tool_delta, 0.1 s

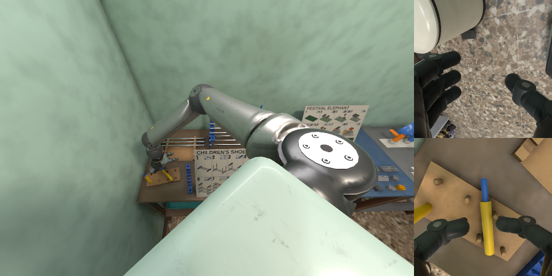R -274 761 375, -15 98 12, 68 1 73, 26, tips 0 -23 129, 23 102 129, 0 21 130, -23 101 131. L -74 1092 -468, 2 91 -41, 25 39 89, 50, tips 0 34 145, 23 -33 147, 0 -33 147, -23 -33 147. Base. Head -41 52. Camera 1616, 0 78 62, 100 0 0

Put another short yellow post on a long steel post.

R499500503500500500501t500500500i500500500m500500500r500502498 L500500500500500500501t500500500i500500500m500500500r500500500 B500500500 E500500
